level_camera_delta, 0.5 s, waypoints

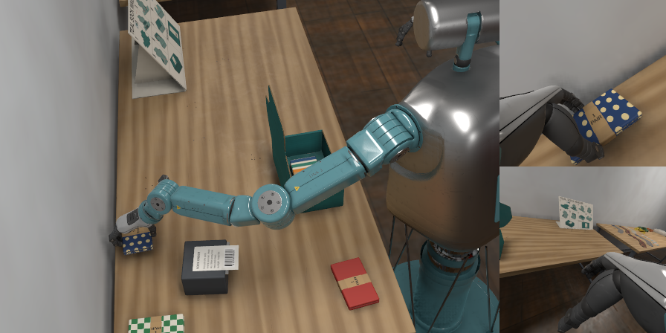R 438 1149 1640, -27 91 -32, -76 0 65, 91, tips 15 -6 125, 21 100 126, 4 100 126. L -401 1308 1059, -3 98 19, 98 0 19, 75, tips 15 -2 124, 21 -92 125, 4 -92 125. Base. Camera 2119, -5 71 71, 100 7 0

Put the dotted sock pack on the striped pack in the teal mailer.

R500500500501500500499t500500500i500501500m500500500 L540420520500528500485t501485501i500511500m500505500 B500500500
